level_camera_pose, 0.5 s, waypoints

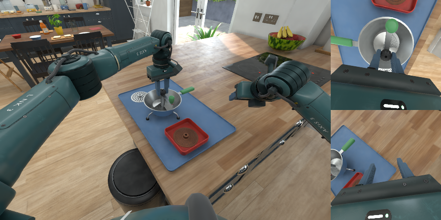R 277 311 421, 7 74 67, 100 0 -10, 61. L -13 354 529, 1 100 0, -87 0 -49, 28. Base. Head 11 41. Camera 486, 0 66 75, 100 0 0
R569578355507574567600500490061 L497589382501600500413500451028 B500500500 E500500

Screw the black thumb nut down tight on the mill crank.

R569578356507574567600500490061 L497589382501600500410500456018
